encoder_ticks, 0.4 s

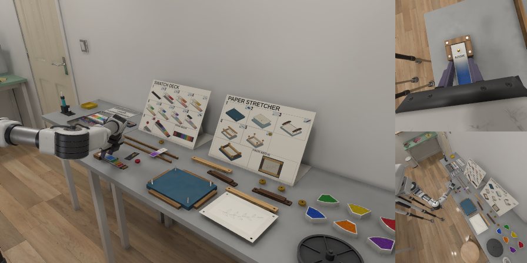R joints 51 88 -104 110 -66 58 -62, 657 148 30, -19 53 -82, 94 33 -1, 33. Torso joints 637. Base. Camera 428 -1149 680, 44 80 -41, 87 -50 -3
2626,3047,865,3295,1296,2707,1347,33,637,0,0,2048

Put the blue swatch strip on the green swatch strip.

2625,3045,863,3294,1294,2706,1346,46,637,0,0,2048
